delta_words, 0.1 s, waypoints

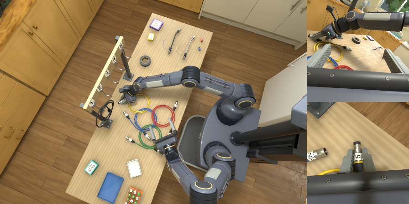R -217 1203 356, -59 77 -25, -40 0 92, 18. L 32 1024 169, -33 7 94, 85 -41 33, 110. Base. Camera 1222, -1 96 28, 100 1 0

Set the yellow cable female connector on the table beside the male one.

R near 1 tipaway 0 close 18 L right 0 tipaway 0 B500499500
